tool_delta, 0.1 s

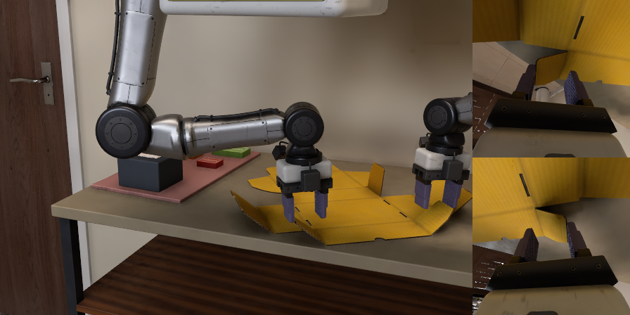R 405 392 1062, -6 100 -1, 98 6 20, 52. L 132 394 1005, 5 100 1, 98 -6 20, 52. Base. Camera 451, 0 27 96, 100 0 0

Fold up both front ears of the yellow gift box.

R499474488509500499498 L501527487491500500498 B500500500
